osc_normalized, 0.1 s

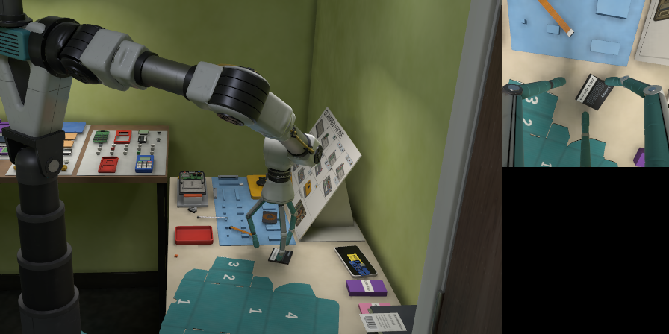R 335 -528 828, 0 0 -100, 32 -95 0, 80, tips 0 -47 199, 40 24 200, -40 23 200. Base. Camera -912 -1261 1677, 77 50 -39, 56 -82 4

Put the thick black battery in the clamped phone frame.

[0.000, 0.000, 0.000, 0.000, 0.000, 0.000, 0.08, 0.000, 0.000, 0.000, 0.000, 0.000, 0.000, 0.000, 0.000, 0.000, 0.000, 0.000, 0.000]
